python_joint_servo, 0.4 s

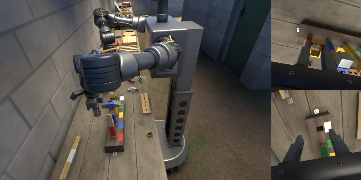R joints 103 9 -110 125 -67 1 114, 383 -78 248, -1 0 -100, -100 -1 1, 56. L joints 111 50 -118 124 -73 5 -18, 436 335 275, 1 -1 -100, 2 -100 1, 22. Torso joints 778. Base. Camera 235 891 818, -1 -80 -59, -100 5 -5
right.servo_j([1.806, 0.152, -1.923, 2.178, -1.177, 0.020, 1.983])
right.gripper.move(0.056)
left.servo_j([1.939, 0.879, -2.055, 2.162, -1.269, 0.081, -0.315])
left.gripper.move(0.022)
torso.move(0.778)
base.move(0.000, 0.000, 0.000)

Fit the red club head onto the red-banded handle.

right.servo_j([1.714, 0.384, -2.047, 2.331, -1.170, -0.182, 1.723])
left.servo_j([2.087, 0.966, -2.116, 2.385, -1.288, 0.122, -0.202])
left.gripper.move(0.001)
torso.move(0.779)
base.move(0.000, 0.000, -0.001)
